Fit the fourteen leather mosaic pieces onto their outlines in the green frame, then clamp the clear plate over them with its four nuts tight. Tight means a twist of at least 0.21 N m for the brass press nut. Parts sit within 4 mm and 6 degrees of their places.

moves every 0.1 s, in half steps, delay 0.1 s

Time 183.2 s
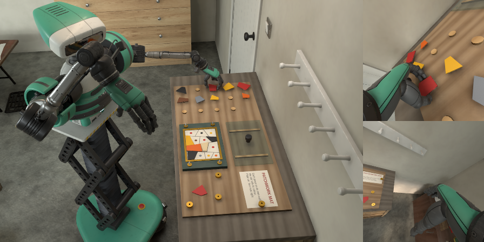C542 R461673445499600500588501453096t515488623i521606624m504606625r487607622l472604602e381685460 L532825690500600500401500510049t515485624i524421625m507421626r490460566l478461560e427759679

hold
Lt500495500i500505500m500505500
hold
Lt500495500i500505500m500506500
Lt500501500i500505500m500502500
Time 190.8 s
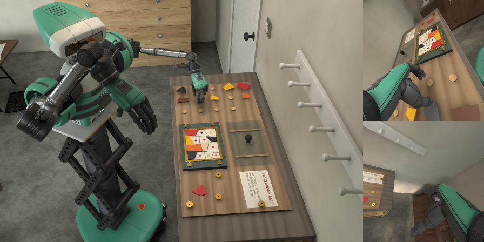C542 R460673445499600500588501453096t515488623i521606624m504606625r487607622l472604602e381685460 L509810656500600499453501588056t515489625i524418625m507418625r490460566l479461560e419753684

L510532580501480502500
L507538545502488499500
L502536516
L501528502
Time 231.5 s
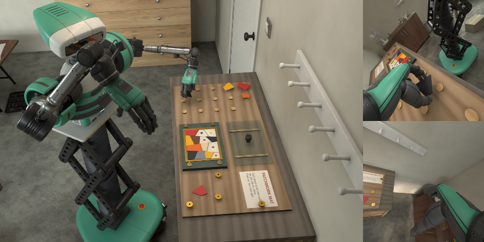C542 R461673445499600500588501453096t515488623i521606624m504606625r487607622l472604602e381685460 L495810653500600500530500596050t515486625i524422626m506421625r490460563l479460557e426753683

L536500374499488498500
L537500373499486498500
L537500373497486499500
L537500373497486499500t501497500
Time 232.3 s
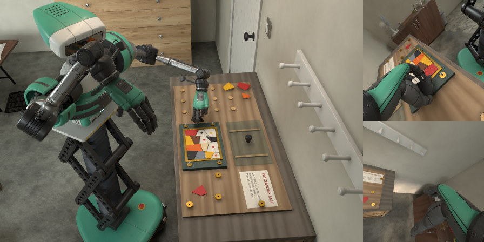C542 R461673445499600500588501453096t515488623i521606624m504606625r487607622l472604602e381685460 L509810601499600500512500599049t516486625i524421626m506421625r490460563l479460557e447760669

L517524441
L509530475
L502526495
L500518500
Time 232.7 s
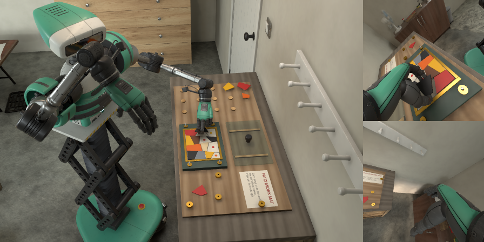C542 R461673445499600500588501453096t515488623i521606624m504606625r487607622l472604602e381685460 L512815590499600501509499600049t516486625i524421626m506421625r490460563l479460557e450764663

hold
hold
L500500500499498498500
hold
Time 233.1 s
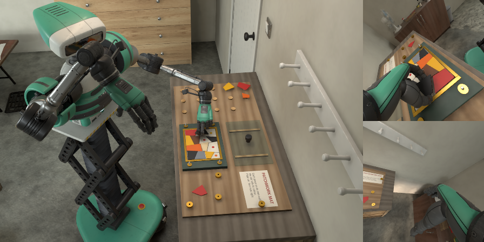C542 R461673445499600500588501453096t515488623i521606624m504606625r487607622l472604602e381685460 L512817590500600500508500600049t516486625i524421626m506421625r490460563l479460557e450765663

hold
hold
L500504500
L502508499
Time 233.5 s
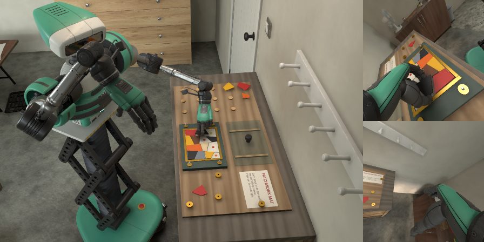C542 R460673445499600500588501453096t515488623i521606624m504606625r487607622l472604602e381685460 L512817590500600500508500600049t516486625i524421626m506421625r490460563l479460557e449765663

L502510499
L503512501
L502510499
L500508500
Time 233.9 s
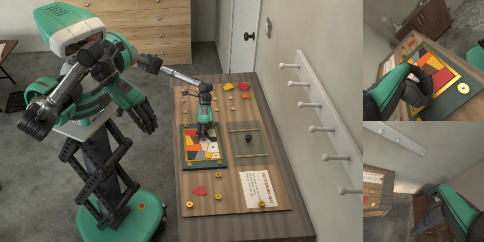C542 R460673445499600500588501453096t515488623i521606624m504606625r487607622l472604602e381685460 L512819590500600500508500600049t516486625i524422625m506421625r490460563l479460557e449766662

L500508500501500502500
L501508502
hold
hold
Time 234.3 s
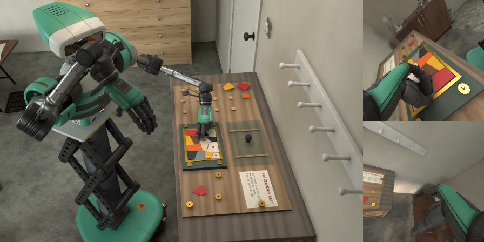C542 R460673445499600500588501453096t515488623i521606624m504606625r487607622l472604602e381685460 L512819590499600499508501600049t516486625i524422625m506421625r490460563l479460557e450766662

L499506503502500499500
hold
hold
L500500500500500500500
hold
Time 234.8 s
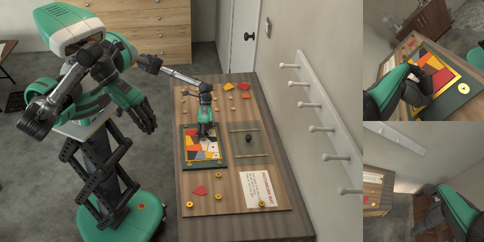C542 R460673445499600500588501453096t515488623i521606624m504606625r487607622l472604602e381685460 L512819590500600499508501600049t516486625i524422625m506421625r490460563l479460557e449766662

hold
hold
L500500500500500500500
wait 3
Lt499498500
Lt500499500
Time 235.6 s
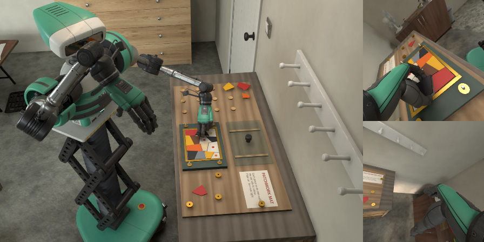C542 R461673445499600500588501453096t515488623i521606624m504606625r487607622l472604602e381685460 L512819590499600498508502600049t516486625i524422625m506421625r490460563l479460557e449766662

Lt501500500i500499500m500499500
Lt500501500
Lt500502500i500498500m500498500
Li500498500m500498500
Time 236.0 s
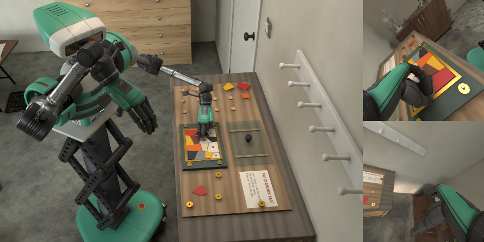C542 R460673445499600500588501453096t515488623i521606624m504606625r487607622l472604602e381685460 L512819590499600498508502600052t516487625i524421625m506420625r490460563l479460557e449766662

hold
Li500498500
hold
hold
L500494500i500499500
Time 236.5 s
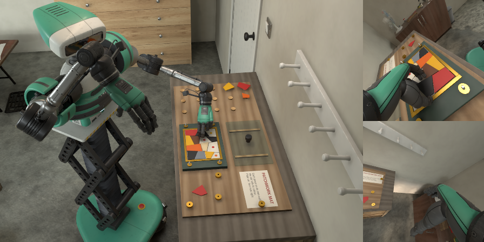C542 R460673445499600500588501453096t515488623i521606624m504606625r487607622l472604602e381685460 L512819590499600499508502600054t515488625i524419625m506419625r490460563l479460557e449766662

L501490497
L505484485r500500501l500500501
L511480468497500499500r500500502
L523486433l500500502
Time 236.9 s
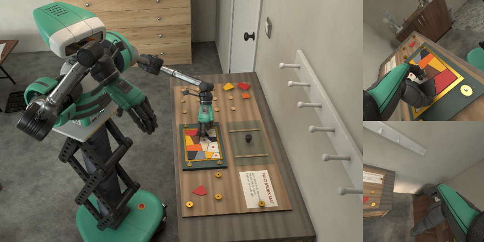C542 R460673445499600500588501453096t515488623i521606624m504606625r487607622l472604602e381685460 L514816586500600498508502600055t515488625i524418625m506419625r490460565l479460558e451766661

L531496401
L538502379498500501500r500500501l500501501
L540502374496500500500
L542500373
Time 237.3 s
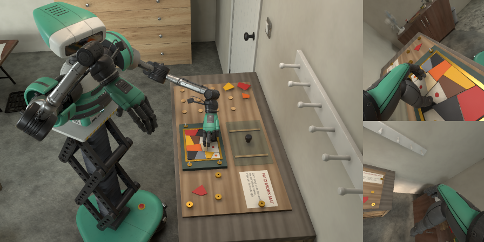C542 R461673445499600500588501453096t515488623i521606624m504606625r487607622l472604602e381685460 L520816564499600496508504600055t515488625i524418625m506419625r490460566l479461559e460770642

L539502381497498499500
L529510406497498499500
L520520436495500498500
L511526468
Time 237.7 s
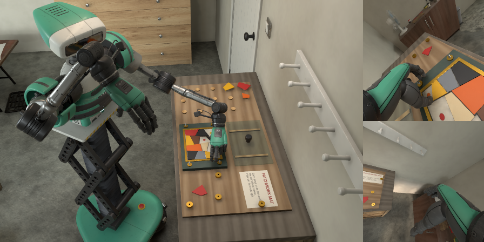C542 R461673445499600500588501453096t515488623i521606624m504606625r487607622l472604602e381685460 L526819543499600494508506599055t515488625i524418625m506419625r490460566l479461559e467769623

L504524490
L501520502497498499500
L498522505496498500500t498498500
hold
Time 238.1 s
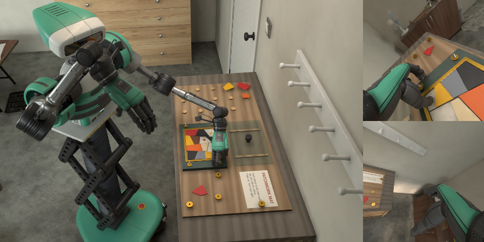C542 R460672446499600500588501453096t515488623i521606624m504606625r487607622l472604602e381685460 L527819542500600492507507599056t516489624i524418625m506419625r490460566l479461559e467769621

hold
Lt499498500
hold
Lt498497500
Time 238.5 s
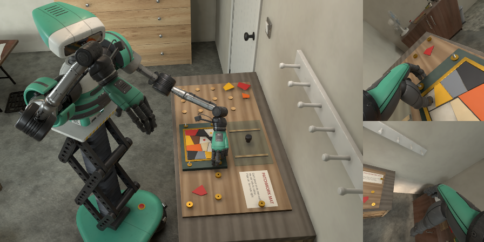C542 R460673445499600500588501453096t515488623i521606624m504606625r487607622l472604602e381685460 L527819543500600493507507600055t516489624i524418625m506419625r490460566l479461559e466769621

L498524505
L495524504t498497500
L491526506t498497500
L490528506496502501500
L490528508
L506502498500500500500
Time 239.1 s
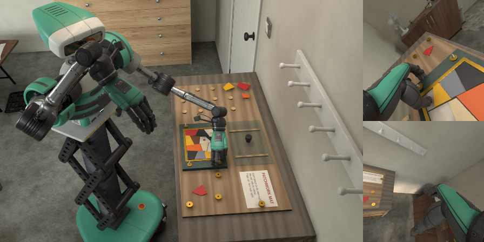C542 R460672445499600500588501453096t515488623i521606624m504606625r487607622l472604602e381685460 L526820543501600493508507599054t512488623i524418625m506419625r490460566l479461559e466769622

Lt503498501
Lt503499501
Lt502501501
Lt501501500
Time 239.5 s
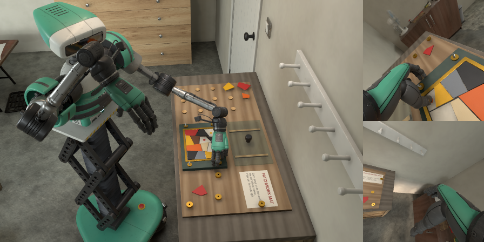C542 R461673445499600500588501453096t515488623i521606624m504606625r487607622l472604602e381685460 L527819542501600494508506600053t514486624i524418625m506419625r490460566l479461559e466769621

hold
Lt502502500
L503502501497500503500
L503500501
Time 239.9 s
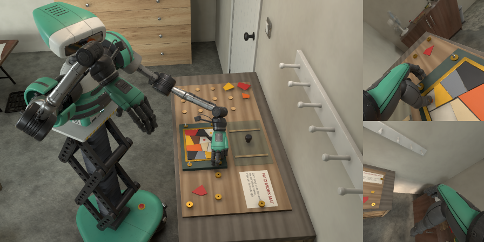C542 R460673445499600500588501453096t515488623i521606624m504606625r487607622l472604602e381685460 L527819542500600493508507599053t514487624i524418625m506419625r490460566l479461559e466769621

L503502501496498501500t502502500
L499498503498498501500
L496492506502500499500t501502500
L492488512504500500500
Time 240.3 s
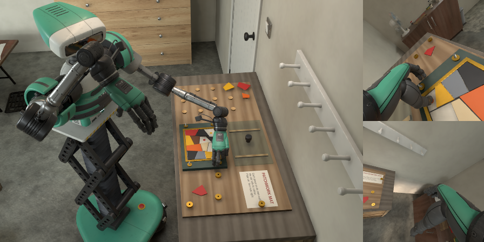C542 R460673445499600500588501453096t515488623i521606624m504606625r487607622l472604602e381685460 L527819542499600492507508599054t516488624i524418625m506419625r490460566l479461559e466769622

L481490527504500500500t499500500
L470494538506500500500
L469498541506500500500t499499500
L476498531504500500500
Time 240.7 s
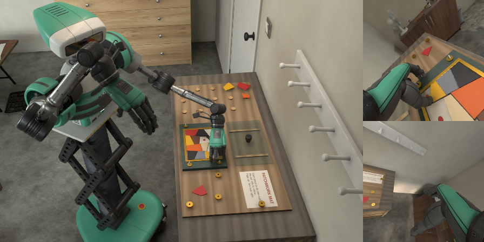C542 R461673445499600500588501453096t515488623i521606624m504606625r487607622l472604602e381685460 L522817549500600496507504600055t515488624i524418625m506419625r490460566l479461559e464771630

L484500519505500502500
L491500510
L495500504504500500500
hold
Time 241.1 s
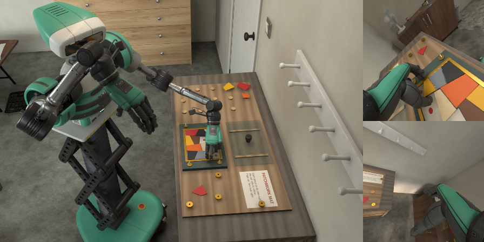C542 R461673445499600500588501453096t515488623i521606624m504606625r487607622l472604602e381685460 L520818552499600499507501600054t515488624i524418625m506419625r490460566l479461559e463771633

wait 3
L500500500
hold
hold
L504500494498500501500
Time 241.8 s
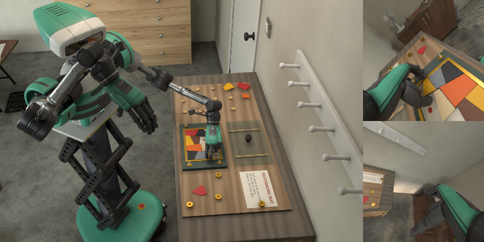C542 R461673445499600500588501453096t515488623i521606624m504606625r487607622l472604602e381685460 L520817552500600500507500600054t515488624i524418625m506419625r490460566l479461559e463771633

L510500487496500500500
L517500478494500500500
L524500469494500500500
L530500462496500500500
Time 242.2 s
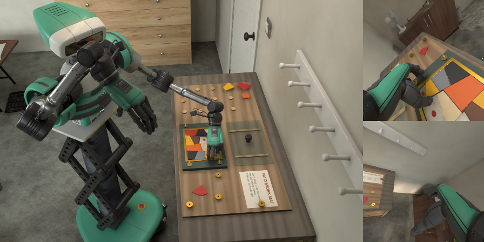C542 R460673445499600500588501453096t515488623i521606624m504606625r487607622l472604602e381685460 L523818548499600496507504600054t515488624i524418625m506419625r490460566l479461559e464770628

L529504460496500500500
L520510475496500500500
L507516491494500500500
L501514502494500500500
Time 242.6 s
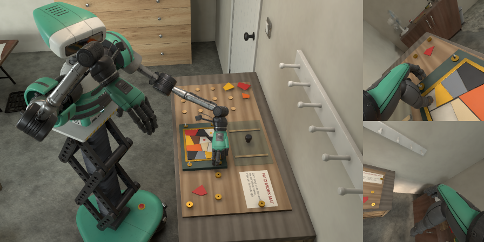C542 R461673445499600500588501453096t515488623i521606624m504606625r487607622l472604602e381685460 L527819542499600492507508599055t516488624i524418625m506419625r490460566l479461559e467769621

L499512503496500500500
L498512501497500499500
hold
L500514500498500501500
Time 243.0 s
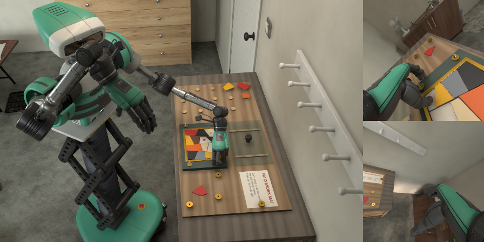C542 R460673445499600500588501453096t515488623i521606624m504606625r487607622l472604602e381685460 L527819542500600491507509599055t515489624i524418625m506419625r490460566l479461559e466769621

hold
hold
Lt498498500
L495514504
L491516504
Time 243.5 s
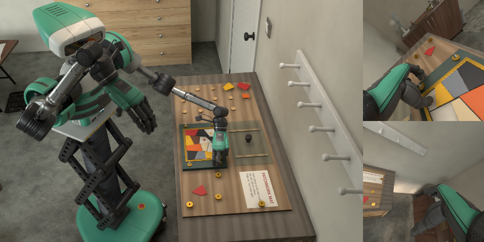C542 R460673445499600500588501453096t515488623i521606624m504606625r487607622l472604602e381685460 L527819542499600491507509599055t515488624i524418625m506419625r490460566l479461559e466769621

L489516504
L487518505t500499501
L488520507t502499501
L502500499500500500500t504499501
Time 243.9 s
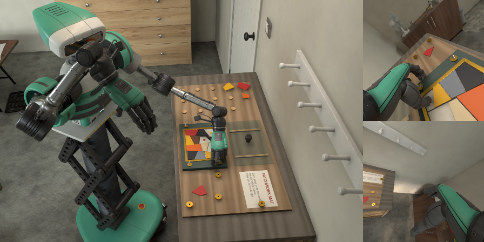C542 R460673445499600500588501453096t515488623i521606624m504606625r487607622l472604602e381685460 L526819543500600491507509599053t510487624i524418625m506419625r490460566l479461559e465770623

Lt506500501
Lt506501501
Lt502501500
L499502503t501501500
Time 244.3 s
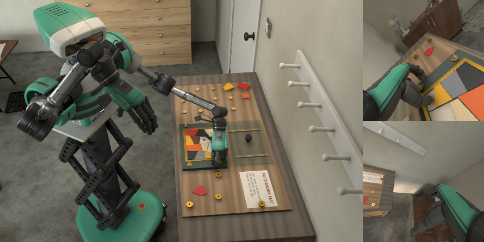C542 R461673445499600500588501453096t515488623i521606624m504606625r487607622l472604602e381685460 L526819542500600492507508599053t515487625i524418625m506419625r490460566l479461559e466769622

hold
Lt501502500
L502502499
L504500499499500503500
hold
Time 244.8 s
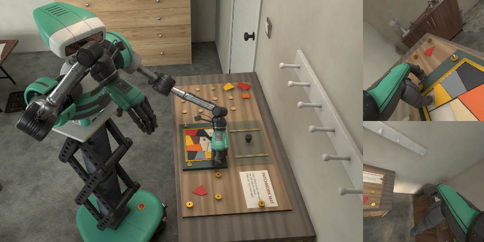C542 R460673445499600500588501453096t515488623i521606624m504606625r487607622l472604602e381685460 L527819542500600491507509599054t516487625i524418625m506419625r490460566l479461559e466769621

Lt500502500
L499494503502500499500
L496488506504500499500
L486488519506500500500t499500500
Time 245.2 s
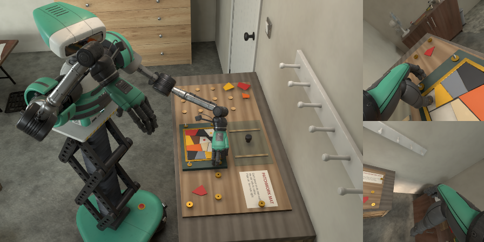C542 R461673445499600500588501453096t515488623i521606624m504606625r487607622l472604602e381685460 L527818543499600492507508599055t516489625i524418625m506419625r490460566l479461559e466769622

L476492531506500500500
L473496535506500500500t499499500
L476498531506500500500
L483500522507500501500
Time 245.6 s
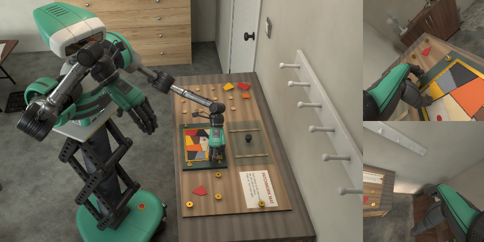C542 R460673445499600500588501453096t515488623i521606624m504606625r487607622l472604602e381685460 L522817549500600496507504600055t515488625i524418625m506419625r490460566l479461559e464771630

L490500513
L495500504504500500500
hold
hold
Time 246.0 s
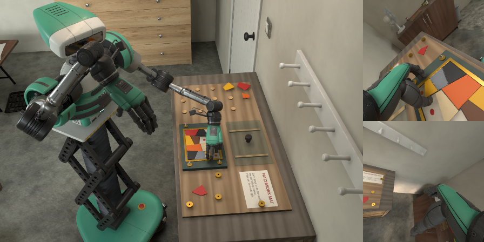C542 R461673445499600500588501453096t515488623i521606624m504606625r487607622l472604602e381685460 L520817551500600500507500600055t515488625i524418625m506419625r490460566l479461559e463771631

hold
hold
L501494502
L501488502
L500478500
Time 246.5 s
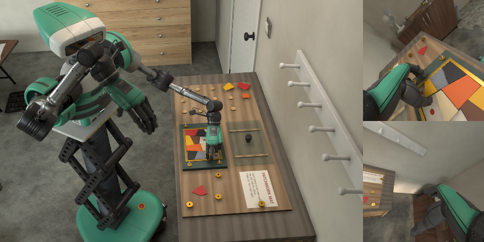C542 R461673445499600500588501453096t515488623i521606624m504606625r487607622l472604602e381685460 L521816551500600500507500600055t515488625i524418625m506419625r490460566l479461559e464770631

L497472499
L498472501
L501478502
L500484500
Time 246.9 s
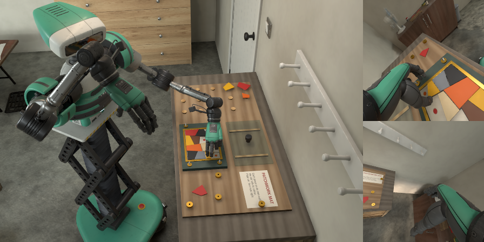C542 R460673445499600500588501453096t515488623i521606624m504606625r487607622l472604602e381685460 L520810551500600500507500600055t515488625i524418625m506419625r490460566l479461559e464769632

L500488500
hold
hold
hold
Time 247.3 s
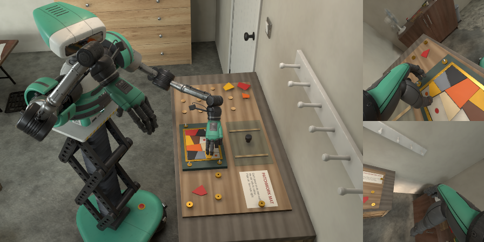C542 R461673445499600500588501453096t515488623i521606624m504606625r487607622l472604602e381685460 L520809551500600500507500600055t515488625i524418625m506419625r490460566l479461559e465769632

B501502495
B504509482
B509518463
B513525447
B515529439
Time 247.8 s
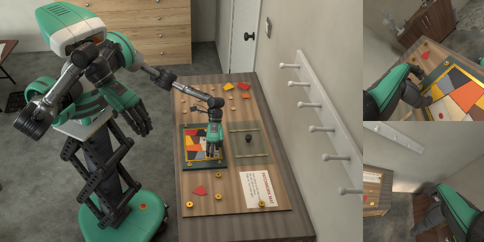C542 R453673442500600501584501445096t515488623i521606624m504606625r487607622l472604602e376685464 L523809542500600500516500599055t515488625i524418625m506419625r490460566l479461559e476769628

B514529440
B512525449
B508517464
hold
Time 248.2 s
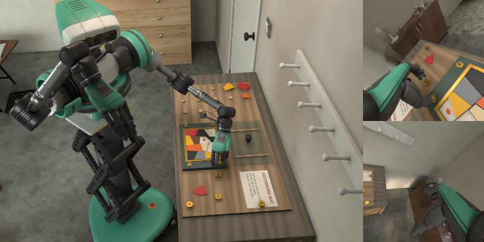C542 R445673441499600500575501434096t515488623i521606624m504606625r487607622l472604602e370685473 L528810530499600500530500595055t515488625i524418625m506419625r490460566l479461559e492769621

hold
hold
hold
hold
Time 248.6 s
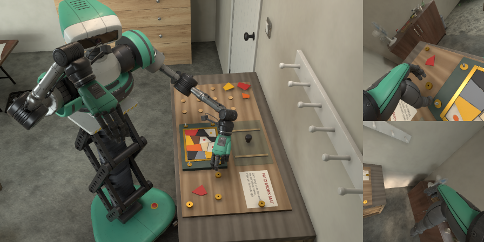C542 R442673440499600501575501433096t515488623i521606624m504606625r487607622l472604602e370685473 L526809528500600500531500595055t515488625i524418625m506419625r490460566l479461559e493769620

hold
hold
hold
hold
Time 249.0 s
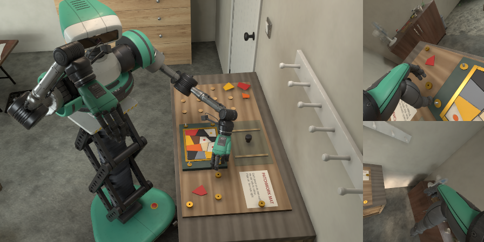C542 R444673440499600500575501433096t515488623i521606624m504606625r487607622l472604602e370685473 L527810529500600500531500595055t515488625i524418625m506419625r490460566l479461559e493769621

L500498506500496500500t500501500i500499500m500499500
L506498519500490500500
L510500537500482500500
L515500554500472500500
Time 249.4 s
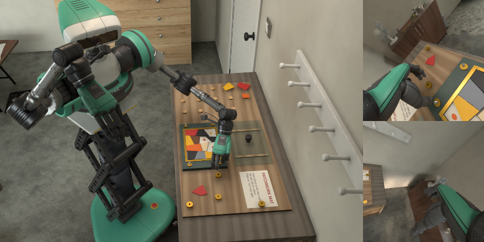C542 R443673440499600501575501433096t515488623i521606624m504606625r487607622l472604602e370685473 L528809532500600500524500597056t515489625i524418625m506418625r490460566l479461559e492769625

L523500584500458500500
L528498607500446500500
L532498623500438500500
L536498628502434499500
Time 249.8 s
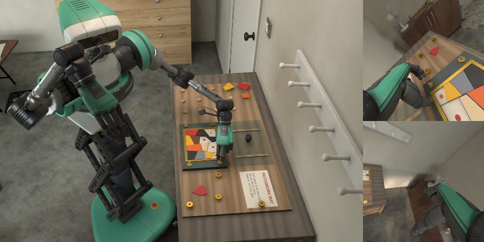C542 R443673440499600501575501433096t515488623i521606624m504606625r487607622l472604602e370685473 L534809553500600499488500599056t515489625i524417625m506418625r490460566l479461559e487768646

L537498630502432499500e450476602
L536498628502432499500e444480587
L536500628502432499500e438486572
L537500630502434499500e436496556
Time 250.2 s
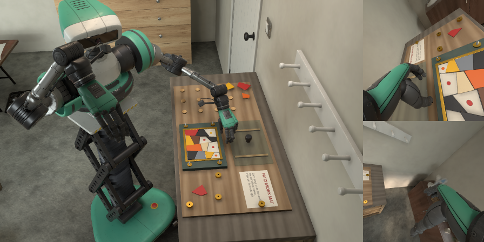C542 R443673440499600501575501433096t515488623i521606624m504606625r487607622l472604602e370685473 L542809579500600499443501582056t515489625i524417625m506418625r490460566l479461559e476764665

L538500631500432500500
L538502631503432501500
L538502631503432501500
L538502631502432499500
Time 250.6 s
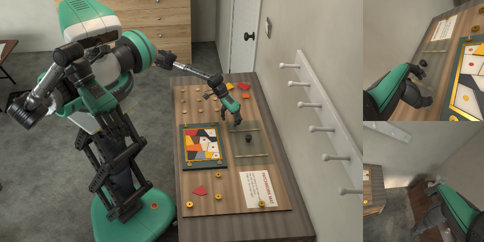C542 R443673440499600501575501433096t515488623i521606624m504606625r487607622l472604602e370685473 L549809603500600499415501552056t515489625i524417625m506418625r490460566l479461559e463766672

L538502633502430499500
L538502633503430501500
L538504631503432501500
L538504631503432501500
